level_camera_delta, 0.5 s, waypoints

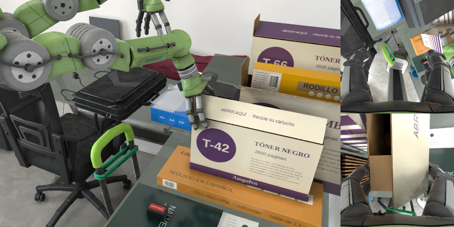R 121 563 909, 40 91 -10, -39 7 -92, 109, tips 18 -63 146, 18 62 147, -18 63 147, -18 -64 147. L -57 370 1126, 8 100 -1, 62 -6 -78, 126, tips 18 74 147, 18 -74 147, -18 -74 147, -18 74 147. Camera 1562, 0 52 85, 100 0 0

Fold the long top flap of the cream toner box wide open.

R500500500500500500483t500515504i500473502m500472502r500527502 L500500500
